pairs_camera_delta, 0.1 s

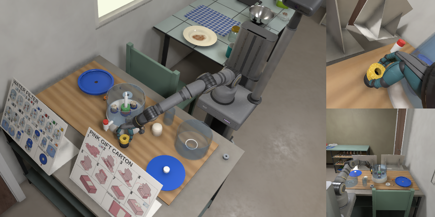R -201 154 1503, -20 83 52, -94 -31 12, 44, tips 13 10 105, 21 66 105, 5 66 106. Base. Camera 1317, 11 -65 -75

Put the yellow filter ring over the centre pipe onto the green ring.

position x=+6 y=-42 z=-46 grip=-15 thumb thumb_x=+1 thumb_y=+11 thumb_z=-1 index index_x=-1 index_y=-5 index_z=-1 middle middle_x=+0 middle_y=-6 middle_z=-1 | base forward=+0 left=+0 turn_left=+0.0
